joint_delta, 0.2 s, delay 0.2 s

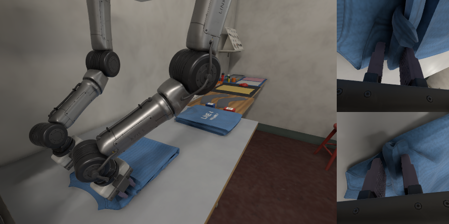R joints -3 3 -16 66 9 -90 -76, 229 -170 833, -48 0 -88, -88 0 48, 26. L joints 0 -8 -24 57 5 -87 114, 221 39 833, -48 1 -88, -88 1 48, 26. Torso joints 682. Base. Camera 461 371 1232, -76 -54 -37, -58 81 0

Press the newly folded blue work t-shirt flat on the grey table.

R464511493563479565514504 L459516483576464555518505 B500500500
